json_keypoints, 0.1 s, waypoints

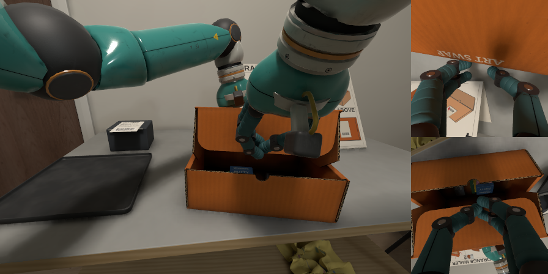R 456 -27 126, 59 12 -80, -5 99 11, 0, tips 0 -4 144, 12 4 146, -12 3 145. L 626 -10 75, 4 -26 -97, -4 97 -26, 24, tips 0 21 145, 12 -20 147, -12 -20 147. Base. Head 10 19. Camera 195 16 226, 93 16 -32, 17 -99 0
{"right": {"points": [384.5, -40.4, 222.1, 456.0, -36.5, 125.3, 455.1, -16.6, 127.5], "thumb": [0.0, -4.4, 143.8], "index": [11.5, 4.3, 145.9], "middle": [-11.5, 2.7, 145.3]}, "left": {"points": [620.9, 20.6, 190.8, 624.6, 11.2, 69.2, 626.5, -31.3, 80.5], "thumb": [0.0, 21.2, 145.3], "index": [11.5, -19.9, 146.7], "middle": [-11.5, -19.9, 146.8]}, "base": [0.0, 0.0, 0.000], "head": [0.172, 0.330]}

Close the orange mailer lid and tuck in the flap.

{"right": {"points": [385.8, -40.0, 222.3, 457.2, -36.4, 125.4, 456.4, -16.6, 127.6], "thumb": [0.0, -4.4, 144.5], "index": [11.5, 3.8, 145.4], "middle": [-11.5, 3.7, 146.4]}, "left": {"points": [616.3, 20.7, 205.9, 619.9, 10.6, 84.3, 621.3, -32.4, 96.2], "thumb": [0.0, 21.5, 145.2], "index": [11.5, -19.6, 146.5], "middle": [-11.5, -20.0, 146.7]}, "base": [0.1, 0.3, 0.000], "head": [0.167, 0.328]}
